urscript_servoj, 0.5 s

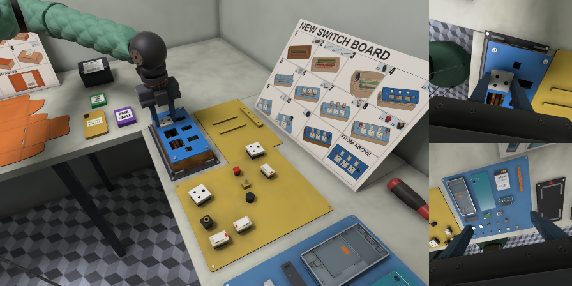R joints 93 60 -83 113 -85 98 -126, 703 -314 234, 0 0 -100, 0 -100 0, 110. L joints 78 75 -88 132 -99 84 -34, 553 362 59, 0 0 -100, 100 -1 0, 39. Torso joints 612. Base. Camera 459 -242 489, 28 69 -67, 90 -42 -6
servoj([1.6164, 1.0446, -1.4514, 1.9784, -1.4905, 1.7040, -2.2004]) # right
rq_move(0) # right
servoj([1.3600, 1.3130, -1.5378, 2.2965, -1.7349, 1.4732, -0.5860]) # left
rq_move(165) # left
set_torso([0.612])
set_base([0.000, 0.000, 0.0000])

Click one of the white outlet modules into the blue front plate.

servoj([1.3603, 1.3123, -1.5372, 2.2967, -1.7331, 1.4741, -0.5855]) # left
rq_move(130) # left
set_base([0.000, 0.000, 0.0005])
